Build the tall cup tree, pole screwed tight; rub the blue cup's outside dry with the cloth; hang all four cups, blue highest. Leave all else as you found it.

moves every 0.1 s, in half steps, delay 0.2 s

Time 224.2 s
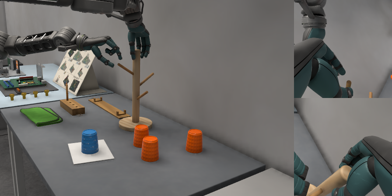C516 R490540550500600500539500592039t515520625i521574625m504574626r488574621e467489438 L467543540567574489429568519017t515475624i515431625m507456573r490460566e336539587

R498500504 L436504546478470503500e423536475
L444512552478470503500e427534469
R500500502500510500500e500490506 L448522552478470503500e431534462
R500500500500522500500 L452528552480470503500e435530458
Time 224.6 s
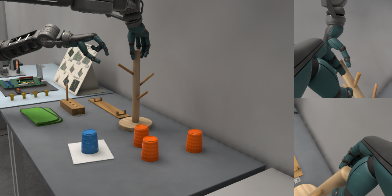C516 R490540550500600500539500592039t515520625i521574625m504574626r488574621e467489438 L454543548567574491426567494016t515475624i515431625m507457574r490460566e321547582

R500498502500532500500 L454532554480468503500e439528456
R500500502500536500500 L454530554478468503500e444524454
R500500502500538500500 L452530554478468503500
R500500500500538500500 L454530552478470503500
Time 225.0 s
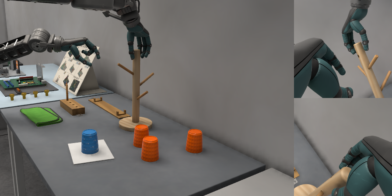C516 R490540550500600500556500583039t515520625i521574625m504574626r488574621e467487440 L444549559567574495429562468016t515475624i515431625m507457574r490460566e308552573

R500500500500538500500 L454530554480470505500
R500500500500538500500 L454530554480470505500
R500500502500538500500 L454528554478468503500
R500500500500538502500e495494524 L454530554478468503500
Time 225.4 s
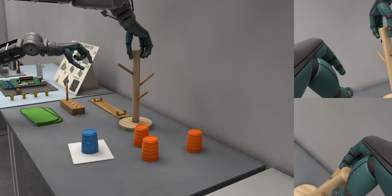C516 R490540551500600500576500565039t515520625i521574625m504574626r488574621e467486443 L434555571566575498436554445016t515475624i515431625m507457574r490460566e299555564

R500500500500538502500 L454530552478470503500
R502500500500538500500 L454530554480470503500e475506467
R500502500500538500500 L454530554480470503500e479508469
R500500500498538500500 L452528554480468503500e485508469
